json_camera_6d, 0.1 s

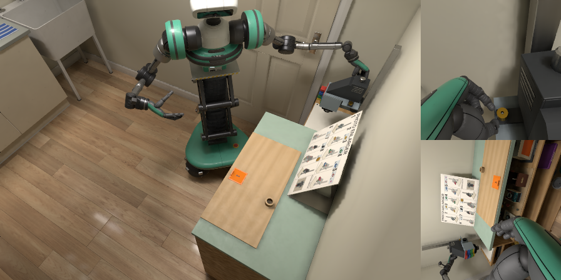R -166 -177 1328, 90 -42 6, 41 90 13, 96, tips 15 -12 123, 21 106 124, 4 106 125, -13 107 122, -28 104 102. L 850 -325 1566, -5 90 43, -96 -16 22, 5, tips 12 -33 123, 15 -64 125, 6 -43 74, -10 -40 66, -21 -39 60. Base. Camera 2064, -4 -59 -81
{"right": {"position": [-0.166, -0.177, 1.328], "rotation": [0.112, 0.090, -0.990, 0.413, 0.902, 0.129], "gripper": 0.096, "thumb": [0.015, -0.012, 0.123], "index": [0.021, 0.106, 0.124], "middle": [0.004, 0.106, 0.125], "ring": [-0.013, 0.107, 0.122], "little": [-0.028, 0.104, 0.102]}, "left": {"position": [0.850, -0.325, 1.566], "rotation": [-0.266, 0.399, -0.877, -0.962, -0.162, 0.218], "gripper": 0.005, "thumb": [0.012, -0.033, 0.123], "index": [0.015, -0.064, 0.125], "middle": [0.006, -0.043, 0.074], "ring": [-0.010, -0.040, 0.066], "little": [-0.021, -0.039, 0.060]}, "base": [0.000, 0.000, 0.000]}

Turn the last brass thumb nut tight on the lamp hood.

{"right": {"position": [-0.167, -0.175, 1.327], "rotation": [0.111, 0.091, -0.990, 0.413, 0.901, 0.130], "gripper": 0.096, "thumb": [0.015, -0.012, 0.123], "index": [0.021, 0.106, 0.124], "middle": [0.004, 0.106, 0.125], "ring": [-0.013, 0.107, 0.122], "little": [-0.028, 0.104, 0.102]}, "left": {"position": [0.834, -0.318, 1.561], "rotation": [-0.267, 0.400, -0.877, -0.962, -0.163, 0.219], "gripper": 0.008, "thumb": [0.015, -0.030, 0.124], "index": [0.015, -0.064, 0.125], "middle": [0.006, -0.043, 0.074], "ring": [-0.010, -0.040, 0.065], "little": [-0.021, -0.039, 0.059]}, "base": [0.000, 0.000, 0.000]}
